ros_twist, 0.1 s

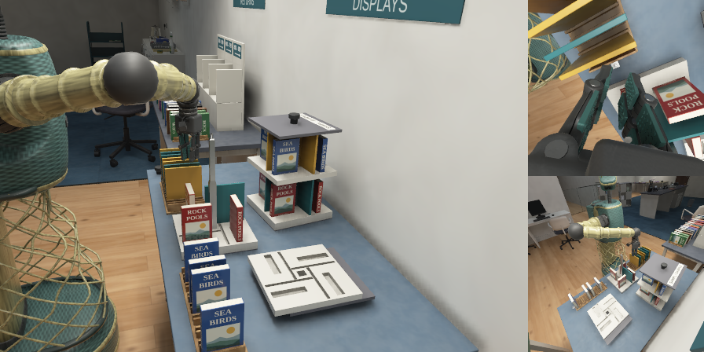R 592 -213 221, 1 0 -100, 69 -73 1, 21. Base. Camera 275 -1562 725, 38 84 -39, 92 -40 4

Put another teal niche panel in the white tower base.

twist: {linear: {x: -0.079, y: 0.134, z: -0.009}, angular: {x: 0.00, y: 0.02, z: -1.58}}
gripper: {position: 0.021}
cmd_vel: {linear: {x: 0.000, y: 0.000}, angular: {z: 0.00}}
